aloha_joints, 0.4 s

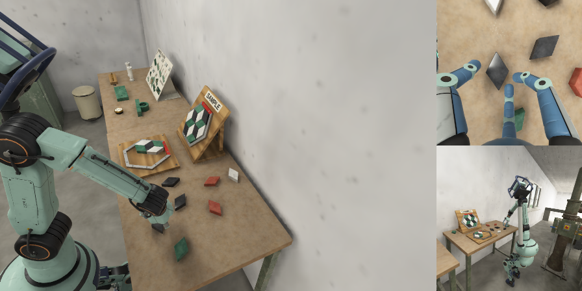R joints 21 -3 127 35 53 -21, 328 -20 65, 10 38 -92, 92 -39 -6, 46, tips 0 -62 147, 13 8 147, -13 7 146. Torso joints 151. Base. Camera 278 -595 871, 33 70 -63, 91 -41 3
[0.366, -0.054, 2.223, 0.612, 0.927, -0.358, 0.32, 0.000, -0.062, 0.147, 0.013, 0.008, 0.147, -0.013, 0.007, 0.146, 0.151, 0.000, 0.000, 0.000]

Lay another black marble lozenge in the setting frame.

[0.369, -0.044, 2.227, 0.616, 0.918, -0.370, 0.32, 0.000, -0.062, 0.147, 0.013, 0.009, 0.147, -0.014, 0.007, 0.146, 0.151, 0.000, 0.000, 0.000]
